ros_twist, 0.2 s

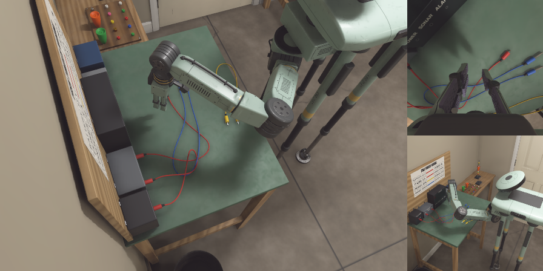R 712 11 105, 7 -5 -100, -62 -78 -1, 30. Base. Camera 858 616 1105, -21 -39 -90, -93 37 6

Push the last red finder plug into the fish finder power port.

twist: {linear: {x: -0.103, y: -0.175, z: -0.043}, angular: {x: -0.08, y: -0.08, z: -0.68}}
gripper: {position: 0.030}
cmd_vel: {linear: {x: 0.000, y: 0.000}, angular: {z: 0.00}}
